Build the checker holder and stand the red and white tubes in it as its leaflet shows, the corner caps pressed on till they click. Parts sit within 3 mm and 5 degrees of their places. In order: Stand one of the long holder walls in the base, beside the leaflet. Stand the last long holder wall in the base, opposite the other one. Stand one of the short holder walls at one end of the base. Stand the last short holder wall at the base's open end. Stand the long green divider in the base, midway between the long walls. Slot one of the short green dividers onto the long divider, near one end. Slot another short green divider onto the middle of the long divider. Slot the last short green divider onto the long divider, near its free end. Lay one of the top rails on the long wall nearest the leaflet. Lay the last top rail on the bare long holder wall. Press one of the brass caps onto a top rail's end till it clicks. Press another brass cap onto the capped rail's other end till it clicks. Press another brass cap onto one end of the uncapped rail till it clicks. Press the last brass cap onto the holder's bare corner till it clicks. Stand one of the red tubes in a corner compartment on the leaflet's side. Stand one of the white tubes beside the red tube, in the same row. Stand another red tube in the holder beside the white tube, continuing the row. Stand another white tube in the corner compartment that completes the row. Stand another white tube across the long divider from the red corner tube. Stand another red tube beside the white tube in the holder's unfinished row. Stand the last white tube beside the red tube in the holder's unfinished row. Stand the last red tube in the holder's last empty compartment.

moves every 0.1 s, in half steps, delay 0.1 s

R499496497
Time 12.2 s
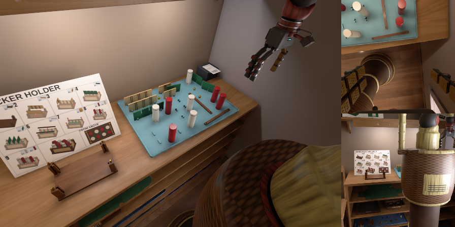C545 R598584391500600499588500548132e581439320

B502495500
B507484500
B513470500
B517459500
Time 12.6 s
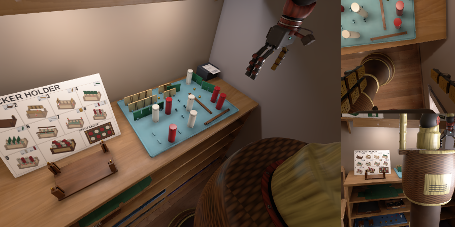C545 R601583396500600500588500548132e586439327

B519454500
B519456500
B516464500
B510477500
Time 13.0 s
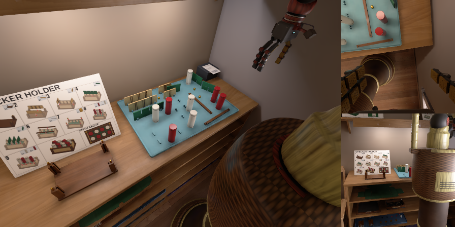C545 R616585415499600499588501548132e598439342

B504491500
hold
hold
hold
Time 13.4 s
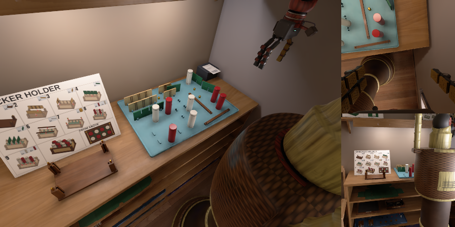C545 R615583414500600500588500548132e599438343

hold
R503502502
R498504496e497508501
R495512492e497520501
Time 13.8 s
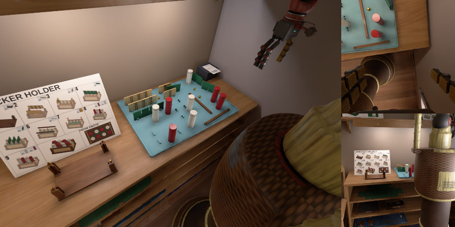C545 R616585415500600499588501548132e600439344

R496526491e499534502
R499536495e500544507
R501548498e502548513
R502546501e502546513
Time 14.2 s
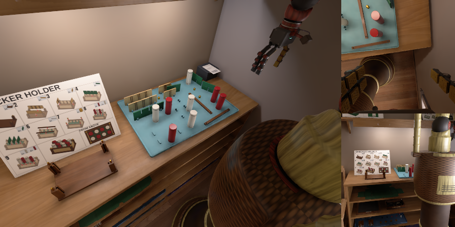C545 R616594414500600499588501548132e600448344

R501540498e500544507
R498536496e499542502
R497536493e498544503
R498536496e500544504
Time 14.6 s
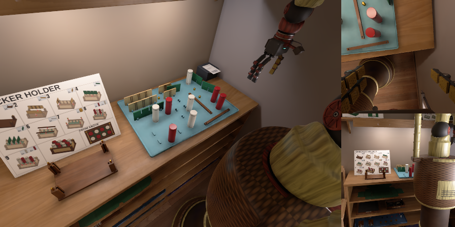C545 R616602415500600499588501548132e600454345

R499538497e500544507
R501536498e501542505
R501532498e501540503
R499532497e499540502
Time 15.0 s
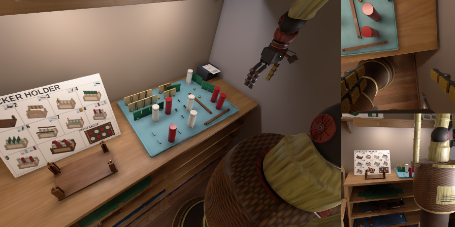C545 R616612415500600499588501548132e600465345

R498534496e500542504
R498538496e499542506
R499536497e501542505
R499534497e500540504
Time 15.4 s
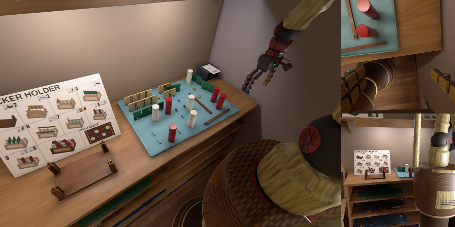C545 R616620415500600499588501548132e600474345

R499532497e500538504
R499530497e501538503
R499522497e498536499
R499510497e499524497
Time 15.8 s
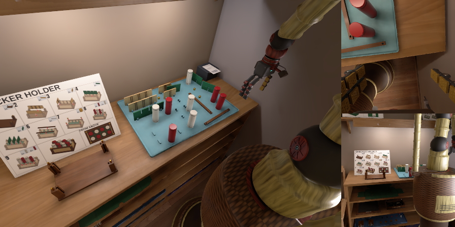C545 R616627415500600499588501548132e600480345

hold
hold
hold
hold
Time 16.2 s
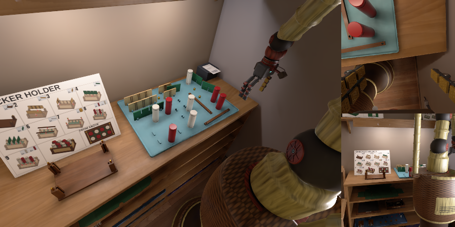C545 R616628415500600499588501548132e599483344

hold
hold
R499496497e499504502
Re498508499
Re498510496
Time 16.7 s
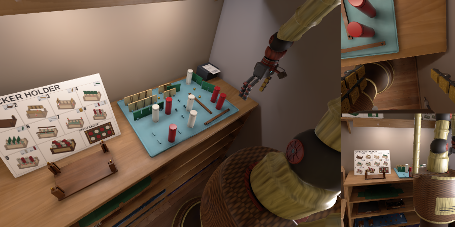C545 R616628415500600499588501548132e599483343

Re497512493
Re496516491
Re497518489
R499494497e496520488
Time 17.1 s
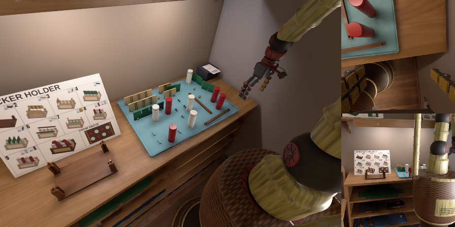C545 R616628415500600499588501548132e599486340

R499494497e496520488
Re496522488
Re497522489
Re497522489
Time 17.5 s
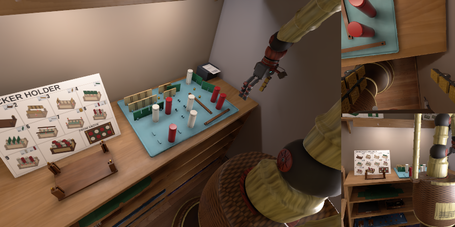C545 R616628415500600499588501548132e598490337

Re497522489
Re497522489
Re496522491
Re496522491
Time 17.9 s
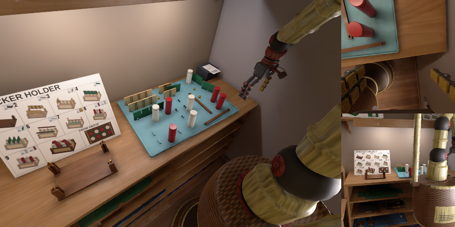C545 R616627415500600500588500548132e597494333

Re496522491
Re498522492
Re498520492
Re498520492
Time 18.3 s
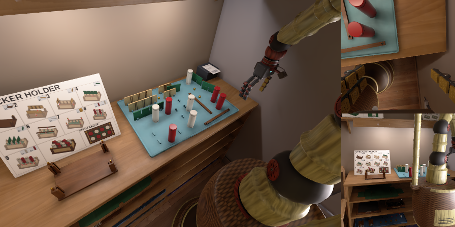C545 R616627415500600499588501548132e596499330

Re498520492
Re497520493
R499498497e497518493
Re499518495
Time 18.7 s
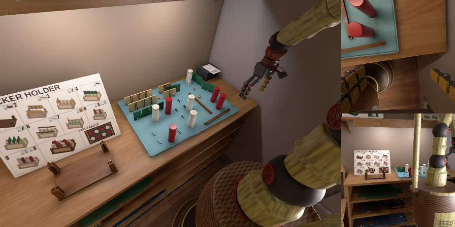C545 R616627415500600500588500548132e595503328

R499498497e499518495
Re499518495
Re499518495
Re499518495
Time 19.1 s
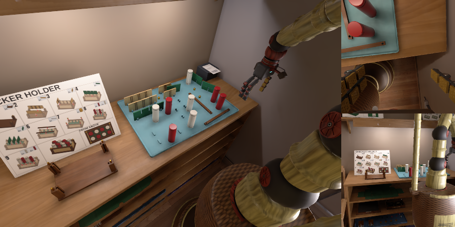C545 R616628415500600499588501548132e595507326

Re498518496
Re498518496
R499498497e498518496
Re498518496
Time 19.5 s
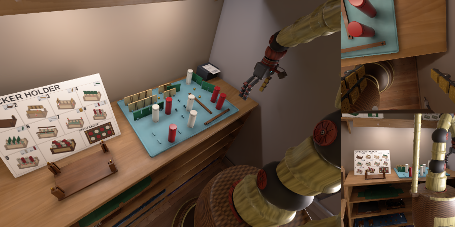C545 R616628415500600499588500548132e595510324

Re498516496
R499498497e499516497
hold
hold
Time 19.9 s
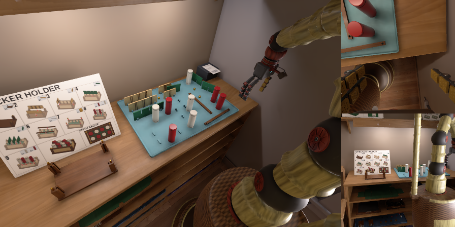C545 R616628415500600499588501548132e594513323

hold
hold
R485490498500500500460
R466482498500502500460
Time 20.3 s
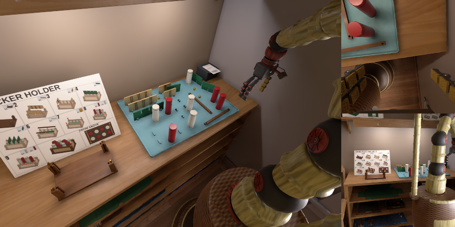C545 R615627415500600499588501548132e594513322

R438482498500506500460
R413488502500512500500
R391492503500524500500
R380496503502536501460
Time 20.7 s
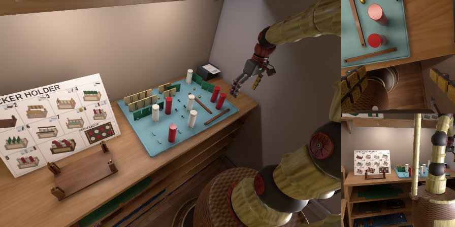C545 R597625415501600499592500538123e589512320

R375498502501542503460
R373498501501542503460
R374498504501544503460
R374498504501544503460
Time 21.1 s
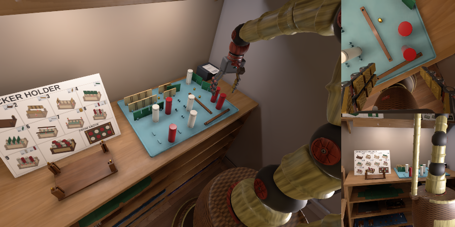C545 R570625416501600500600499507088e582512321

R374500504501544503460
R374500504501544503460
R375502502500544504460
R375504502501544505466
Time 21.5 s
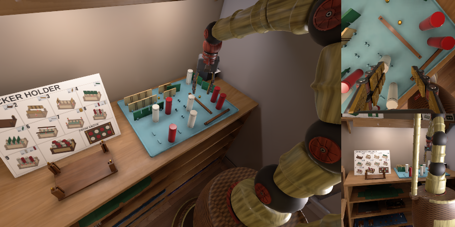C545 R542626417501600499596498473051e574514326

R376506505501544503500
R376508505501544503500
R376510505501546503500
R377510504501546503500
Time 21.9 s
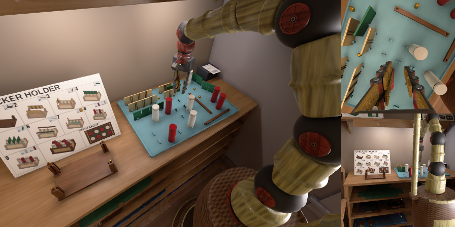C545 R514628418501600500582499443026e563519333

R376508505501544503500
R378508506502542504500
R383510505502536504500
R393510504501528503500
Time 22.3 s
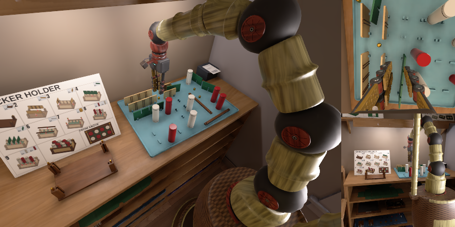C545 R487630418501600500561499421026e549526340

R414512504501516503500
R435512503501508503500
R459510503
R478510501
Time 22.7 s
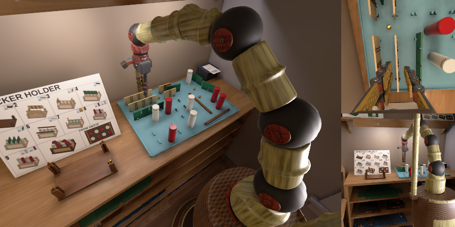C545 R472633419501600500554499416026e540531343

hold
R503500499
hold
R503498499
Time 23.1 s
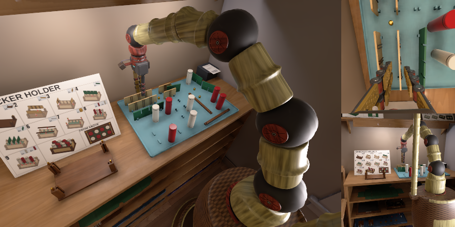C545 R471635419501600500554500416026e539533344

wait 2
R504494500
R505494499
R505494499
hold
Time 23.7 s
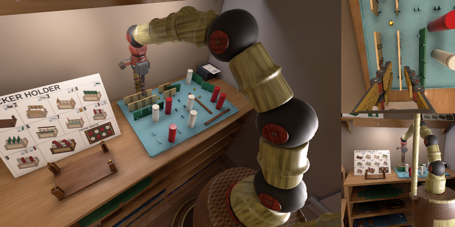C545 R471634419500600500554500416026e539532344

hold
hold
R502514497
R503534495
R504552493497500501500
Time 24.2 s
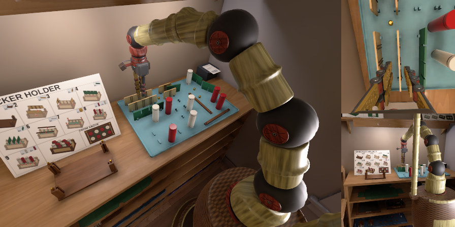C545 R471638419501600500554500416026e538533345

R501554494
R503544495
R504528498500500500474
R503510499
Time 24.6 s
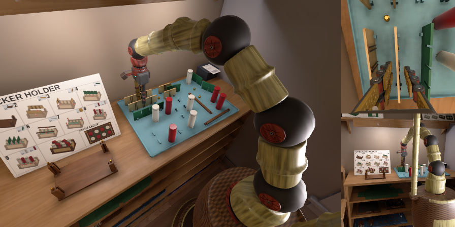C545 R471649418501600499554499416026e536537347

R503500499502500501500
hold
hold
hold
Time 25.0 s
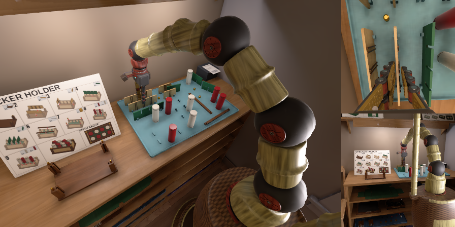C545 R471649418500600500554499416009e537537347

hold
hold
hold
hold
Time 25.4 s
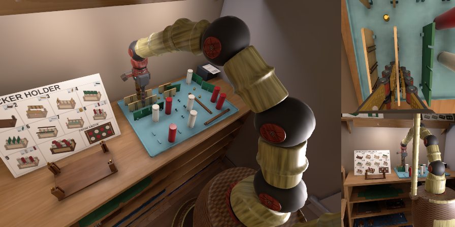C545 R471649418500600499554499416007e537537347

R503494499
R503480499
R502464497
R502454489
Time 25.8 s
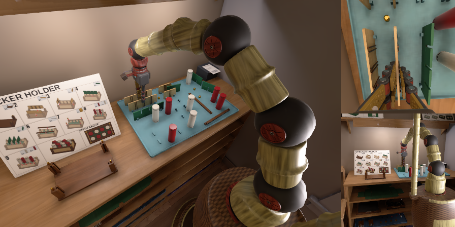C545 R471646418500600500554499416007e537535346

R500450477
R496440456
R492430435
R489428421
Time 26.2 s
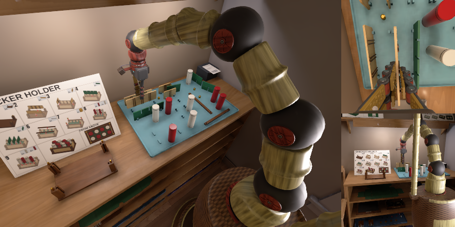C545 R470633409500600500554500416007e541528338

R486434415
R473448412
R461460409
R447472406
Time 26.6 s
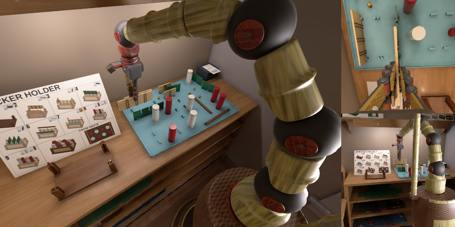C545 R464622390500600500554500416007e543522326

R437482402
R431490401
R427496403499502502500
R425504407
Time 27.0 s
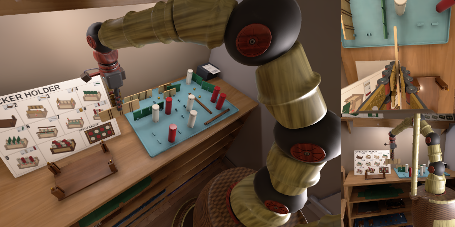C545 R449620368501600500554500416007e538522319

R424506408
R423508407
R423506410
R429506416
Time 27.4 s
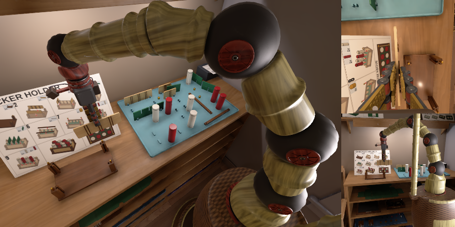C545 R432622348501600500553500415007e528526313

R437504423
R447504436
R460504450
R476506467
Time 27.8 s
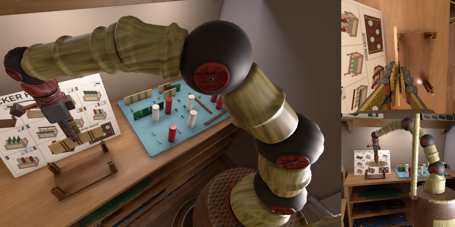C545 R420624335501600500553500415007e521529309

R488504481
R497500493
hold
hold
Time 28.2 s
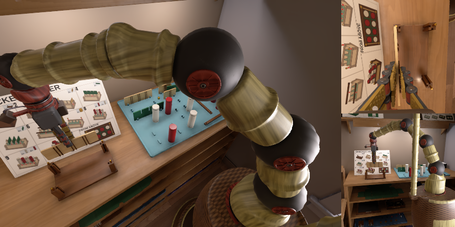C545 R417625331500600500553500415007e518531308

R504510498
R505520496498500499500
R507522497
R505516499
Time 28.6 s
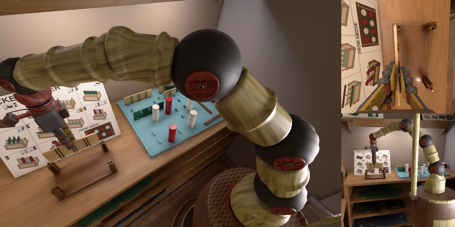C545 R418629331501600499553499415007e517532308

hold
R503498499
hold
hold
R503498499
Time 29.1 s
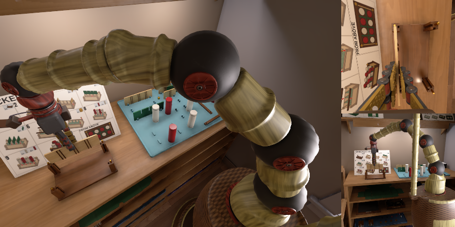C545 R418631331501600499553499415007e517532308

R504500500
R504500500
R504500500
R503502499
